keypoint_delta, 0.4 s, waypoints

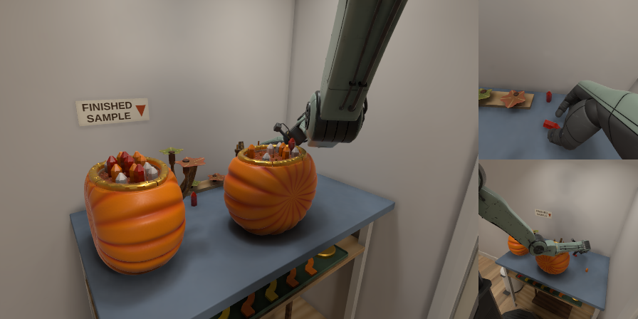R 78 358 944, -43 89 -15, -34 0 94, 16, tips 19 32 149, 21 81 150, 8 53 89, -13 48 80. Base. Camera 414, 1 31 95, 100 -2 0

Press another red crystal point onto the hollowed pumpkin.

R487531509504500494501500502t500500500i500500500m500500500r500500500 B500500500
